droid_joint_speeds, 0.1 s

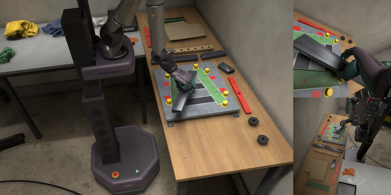R joints 25 37 -6 138 -4 -38 5, 389 -178 979, 8 -5 -100, 86 -50 10, 44, tips 15 17 125, 24 76 125, 6 76 126, -10 42 56, -22 42 51. Torso joints 828. Base. Camera 104 -1042 1804, 7 71 -70, 99 -15 -6

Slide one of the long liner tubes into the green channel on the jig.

[-0.15, 0.03, 0.04, 0.22, -0.03, -0.34, -0.13, 0.70, 0.000, 0.000, 0.000, 0.000, 0.000, 0.000, 0.000, 0.000, 0.000, 0.000, 0.000, 0.000, 0.000, 0.000, 0.000, 0.000, 0.000, 0.000, 0.00]
